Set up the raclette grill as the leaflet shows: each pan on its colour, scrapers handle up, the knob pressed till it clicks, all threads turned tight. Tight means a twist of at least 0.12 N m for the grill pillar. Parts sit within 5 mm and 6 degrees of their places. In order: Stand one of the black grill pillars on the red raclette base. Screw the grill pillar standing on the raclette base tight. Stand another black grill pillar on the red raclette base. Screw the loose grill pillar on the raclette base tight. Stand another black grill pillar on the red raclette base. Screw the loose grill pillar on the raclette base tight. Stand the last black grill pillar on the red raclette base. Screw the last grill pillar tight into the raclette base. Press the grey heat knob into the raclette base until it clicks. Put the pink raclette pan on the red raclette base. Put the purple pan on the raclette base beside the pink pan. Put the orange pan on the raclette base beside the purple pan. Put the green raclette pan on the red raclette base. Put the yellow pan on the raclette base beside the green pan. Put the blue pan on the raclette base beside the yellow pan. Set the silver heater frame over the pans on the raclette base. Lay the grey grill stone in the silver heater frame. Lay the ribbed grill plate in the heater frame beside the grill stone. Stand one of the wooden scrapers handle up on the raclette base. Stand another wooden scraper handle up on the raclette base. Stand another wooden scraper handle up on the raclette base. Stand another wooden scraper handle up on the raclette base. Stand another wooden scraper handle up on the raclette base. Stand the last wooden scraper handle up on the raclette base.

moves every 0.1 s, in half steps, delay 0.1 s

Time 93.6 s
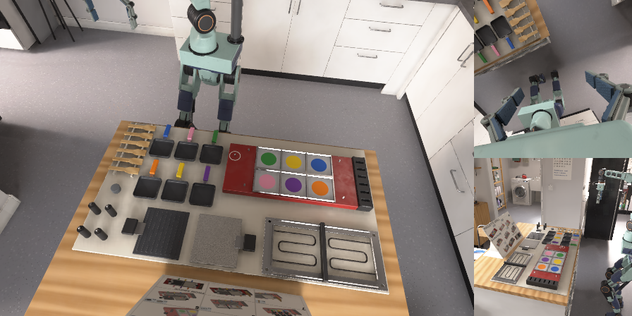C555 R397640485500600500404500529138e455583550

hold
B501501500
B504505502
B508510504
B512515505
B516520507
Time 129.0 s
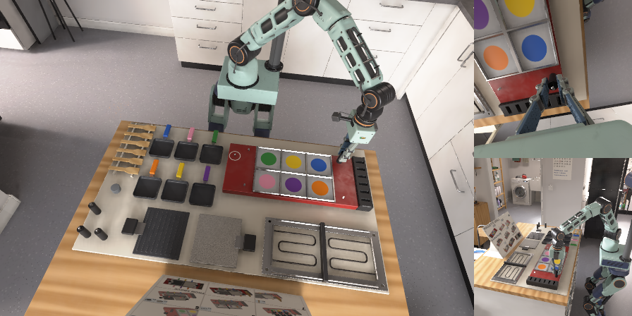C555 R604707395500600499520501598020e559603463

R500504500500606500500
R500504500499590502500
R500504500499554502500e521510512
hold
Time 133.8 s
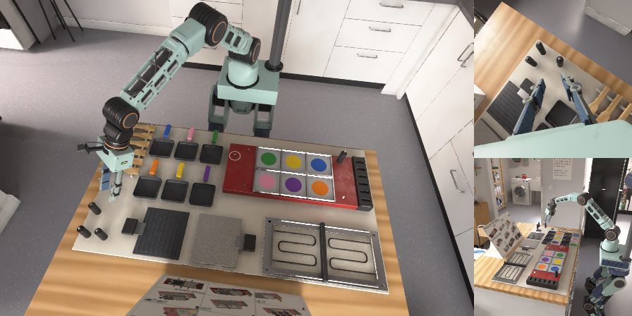C555 R402698352467589468430499571041e482613440

R426508481494482504500
R458506486495488502500
R479506493496494501500
hold
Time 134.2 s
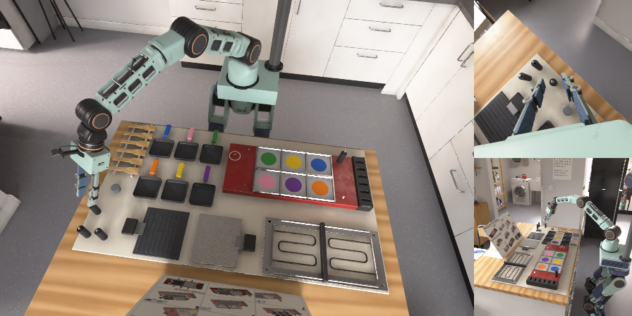C555 R388700349469587462422500562041e468623440

hold
hold
hold
hold
R501508496
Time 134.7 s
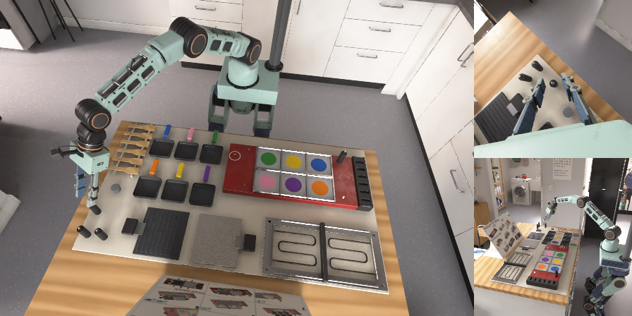C555 R388700348469587461421500562041e467624440

R502520494
R501536492499498502500
R500546494
R501550498
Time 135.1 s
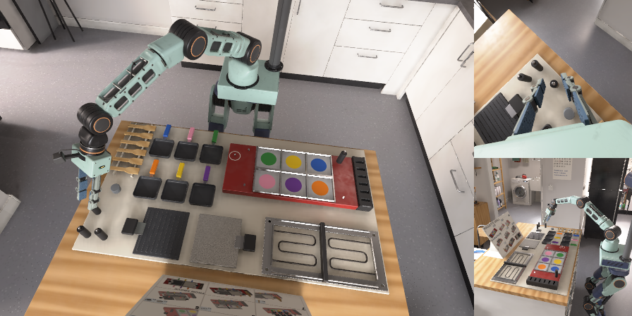C555 R388704347469586460421500561041e467625439

R500544500
R500532500
R500520500
hold
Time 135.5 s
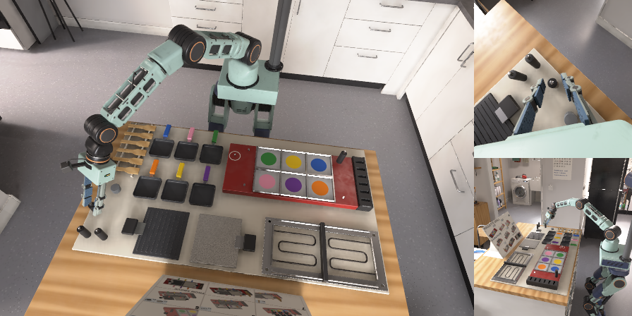C555 R388714347469586460421500561041e466628438

hold
hold
R500500500500500500469
hold
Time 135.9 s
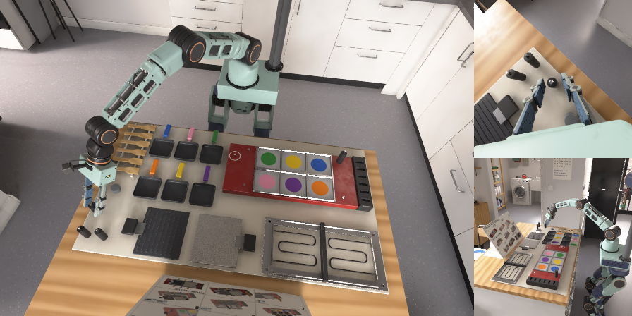C555 R388715347469586460421500561041e466629438

hold
hold
hold
hold
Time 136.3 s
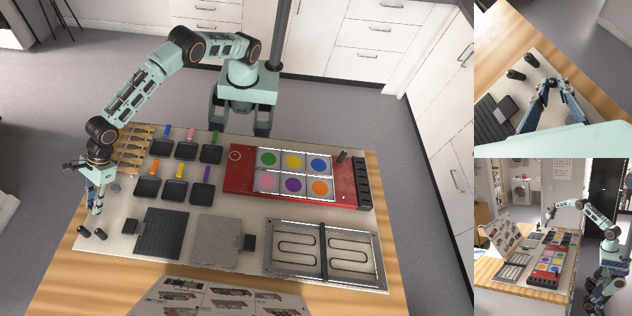C555 R388715347469586460421500561021e466629438

hold
hold
R502492501
R505484504500498500500
R524474510500490500500
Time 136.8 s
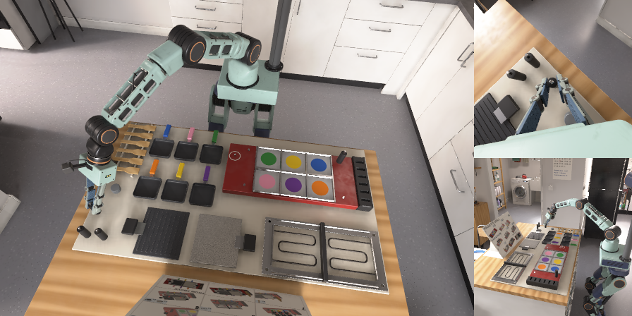C555 R389714347469586460421500561020e466628438

R544466520502482501500
R571460533500472500500
R593462543501462498500
R606464549503456499500
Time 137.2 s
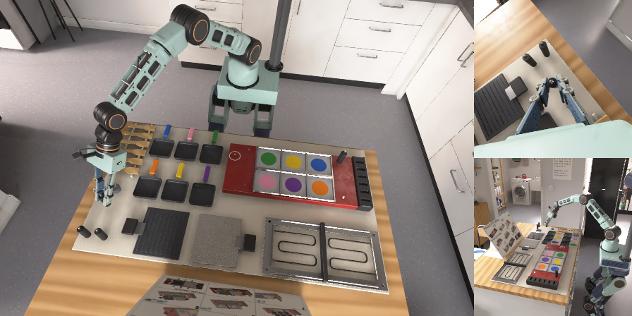C555 R401707353475586455412499547020e469617445

R613468552503454497500
R617472553501452496500
R615476553501450498500
R617478553503450499500
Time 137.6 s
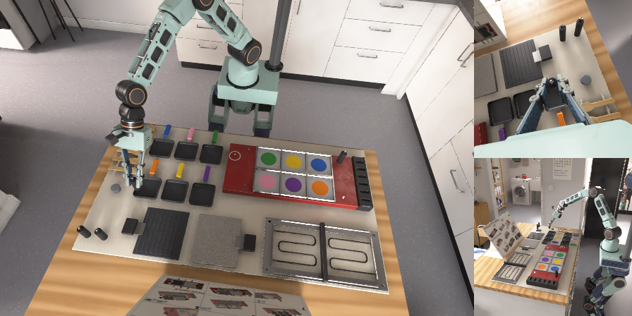C555 R425700364492586450401499514020e473601462

R621482555503450497500
R621484555501450496500
R618488556501450498500
R618492556501450498500
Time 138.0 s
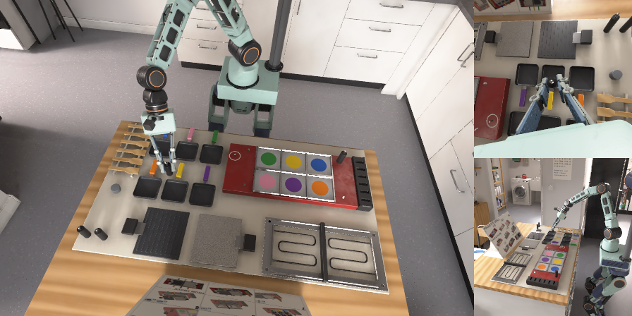C555 R451696376510587451403499477020e478592476

R619494554501450498500
R618498556503450497500
R618500556503450497500
R618504556501450498500
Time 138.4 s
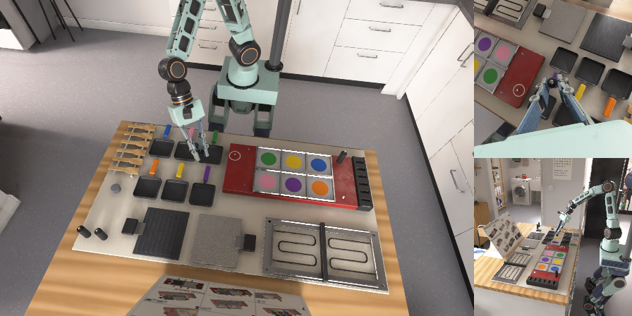C555 R477695388527587459417499444020e486587484

R618508556501450498500
R614510555501452498500
R611512551501454498500
R593514543501460498500
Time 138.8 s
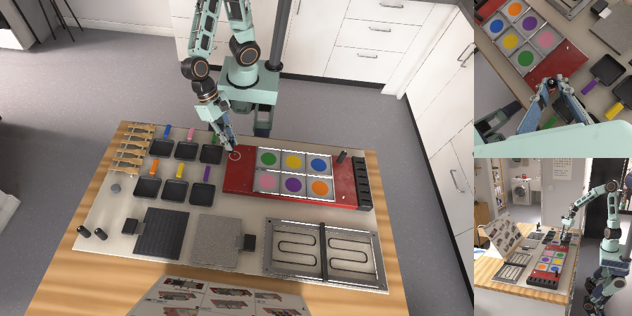C555 R503697400540587471443499418020e495584488

R572514536503468499500
R543510521501480498500
R520506509501492498500
R508504503
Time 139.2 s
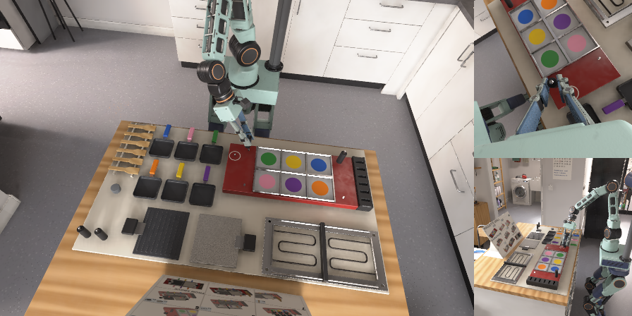C555 R516700407545587480461499408020e498584488

hold
hold
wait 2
R500506500498500499500
R501512503499500497500
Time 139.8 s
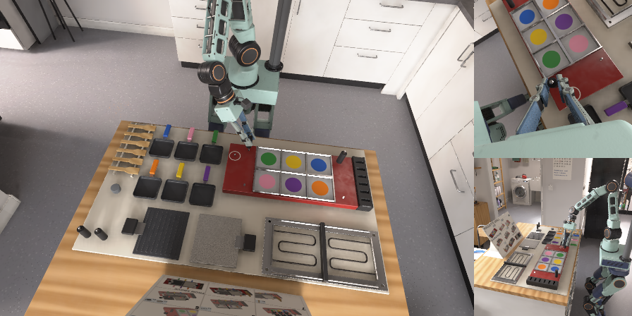C555 R517700407546587480461500408020e498584487

R501518503499500497500
R502524501499500497500
R500522500
R498518499
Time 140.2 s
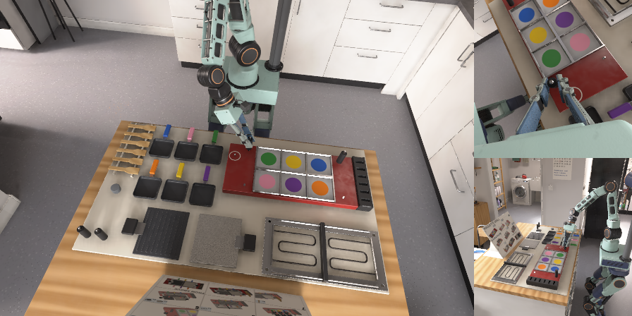C555 R517704407547586480461500408020e493585486

R500512500
R500508500
hold
hold
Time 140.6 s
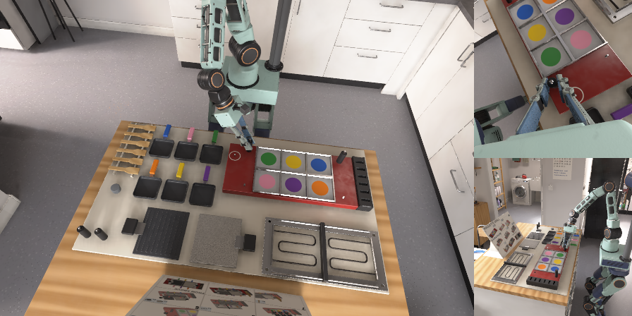C555 R517707407547586480461500408020e491586484

R500500500
hold
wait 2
R500500500500500500510
R500500500500500500508
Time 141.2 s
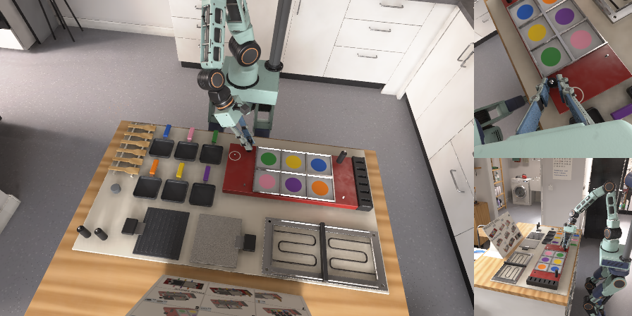C555 R517707407547586480461500408020e491586484

hold
hold
R500502500502500505500
R500502500507500517500
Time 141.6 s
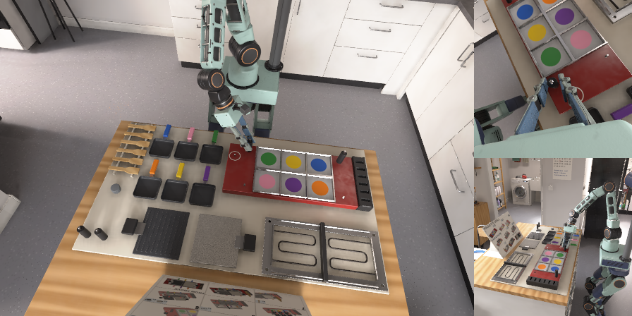C555 R517707407547586480461500408028e491586484

R504500499514498532500
R506498500523498550500
R505496498525500557500
R503492497519500549500
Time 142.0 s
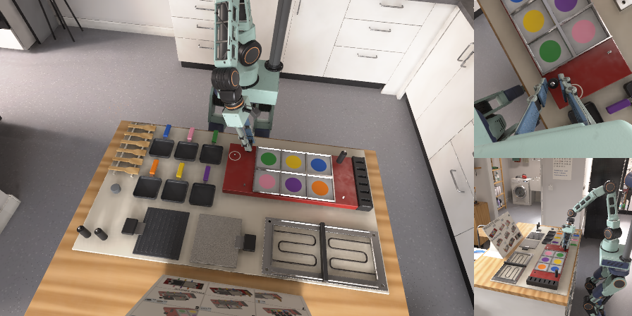C555 R517707408526596490462501408028e500584483

R499494497512490534500
R499498497504460518500
R501500498501430504500
R500500500500412500500
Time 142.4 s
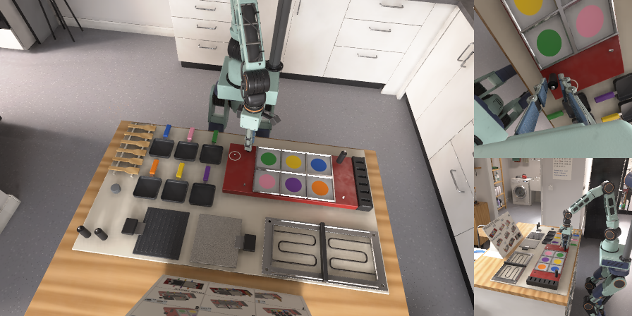C555 R518706407500600500474500403028e503585477

R499500502500404500500
R502500501500402500500
R500500500498400499500e477504498
R500500500498400499500
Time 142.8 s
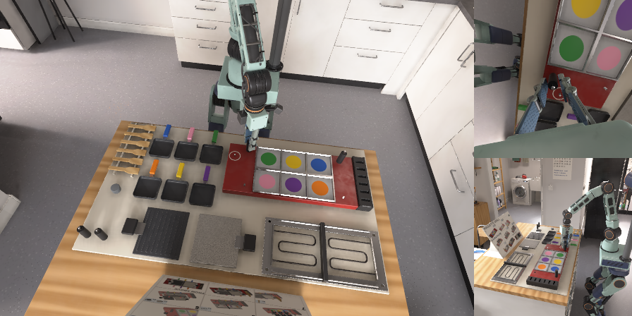C555 R518706407500600500544500410028e501586477

R500500500500400500500
R500500500500400500500
R500500500500404500500
R499500502500414500500
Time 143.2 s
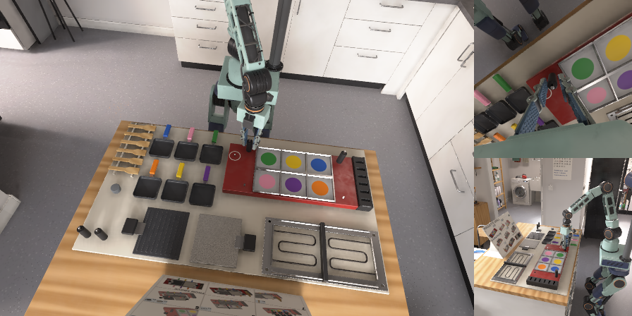C555 R518706407500600500590500457028e495587476

R500500500500434500500e464512494
R500500500500466500500
hold
hold
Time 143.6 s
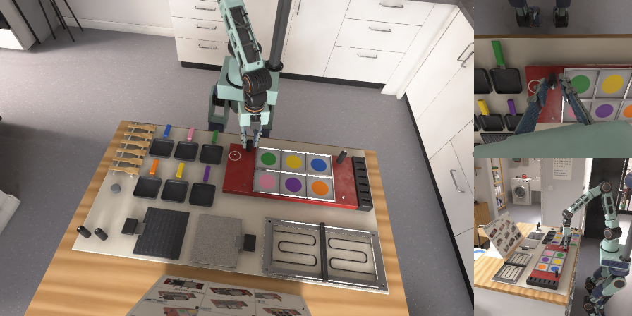C555 R518706407500600500599500513028e489589475

hold
hold
R500502500
R497502501502500501484
hold
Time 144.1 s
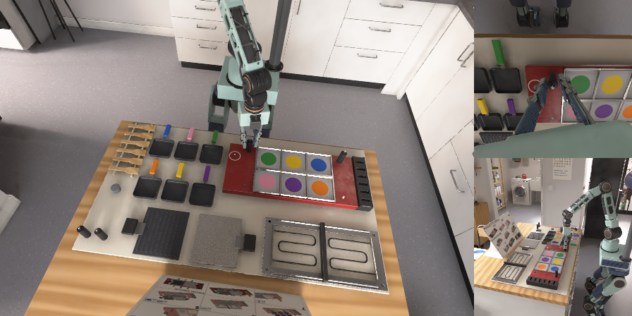C555 R518706407500600500599500513028e489589475

R500500500500500500500
hold
hold
hold
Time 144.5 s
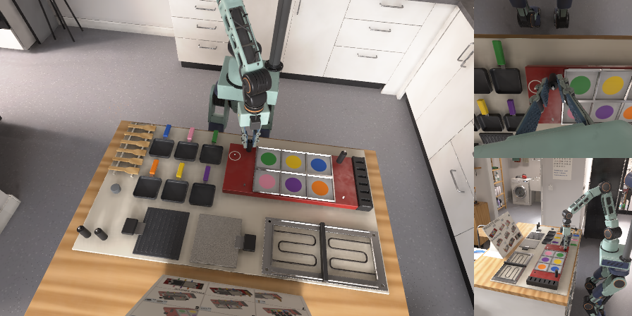C555 R518706407500600500599500513020e489589475

R500500500500506500500
R500500500500538500500
R500500500500572500500
R500500500500598500500
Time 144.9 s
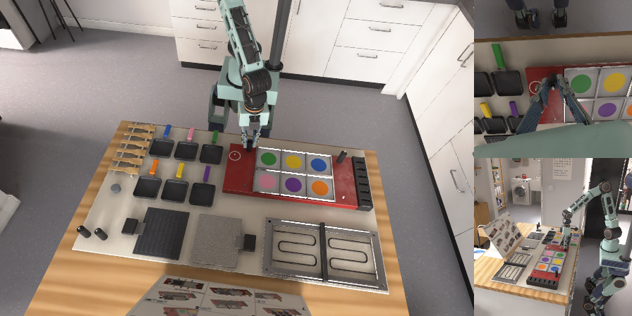C555 R518706407500600500600500501020e490588475

R498500499500612500500
R498500499499616502500
R498500499499616502500
R498500499500616500500
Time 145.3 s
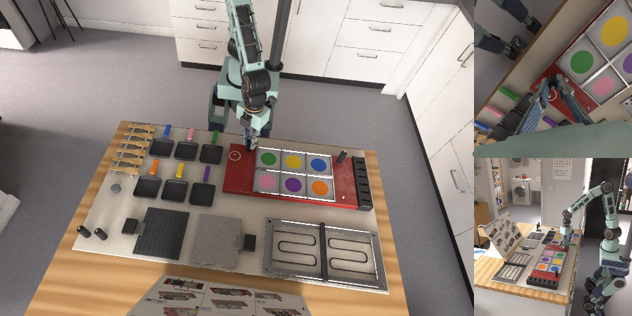C555 R518706407500600500570500428020e498586476

R498500499502616501500
R498500499502614501500
R497500501502614501500
R497500501502616501500
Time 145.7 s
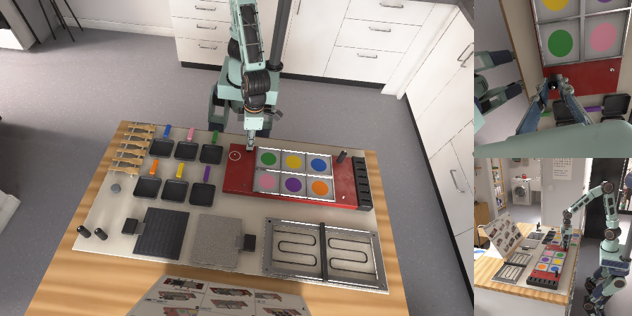C555 R518706407500600500489500401020e503585477

R497500501502618501500
R497500501502616501500
R497500501502618501500
R497500501502618501500
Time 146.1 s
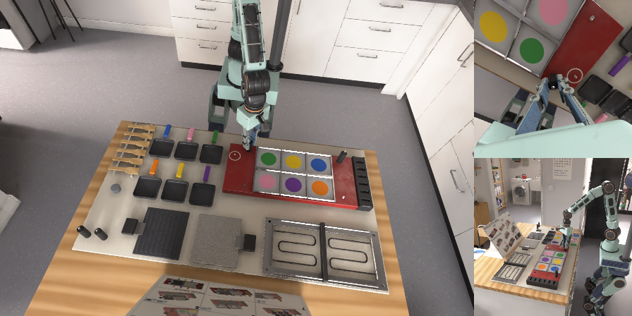C555 R518706407500600499416500446020e506585477

R499500502502616501500
R499502502502616501500
R499502502500616500500
R499502502500616500500
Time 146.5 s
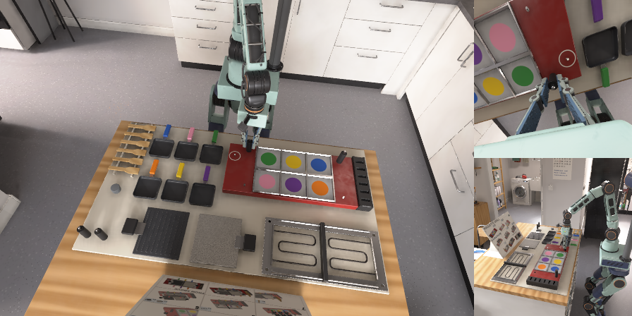C555 R518706407500600500405500532020e508585477

R499502502500616500500e501500498
R499502502500616500500
R499502502501616498500
R500502500500618500500
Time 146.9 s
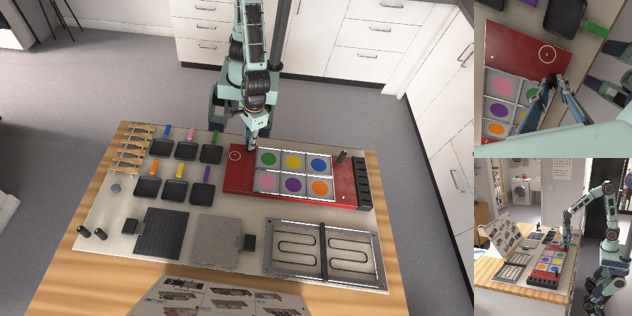C555 R517706407499600500465500594020e509584477

R500502500500618500500
R500502500500616500500
R500502500500614500500
R500502500500618500500
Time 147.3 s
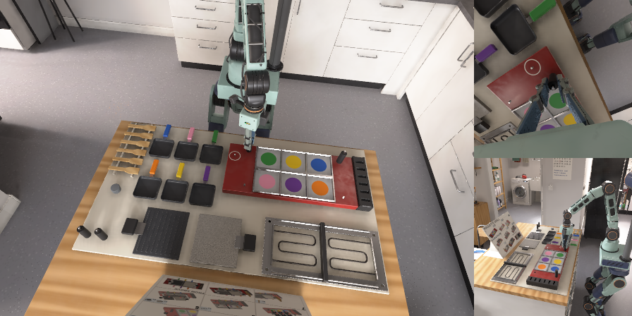C555 R517706407500600500551500586020e511584477

R500502500500610500500
R500502500500576500500
R500502500500538500500
R500502500502520501500e511502498
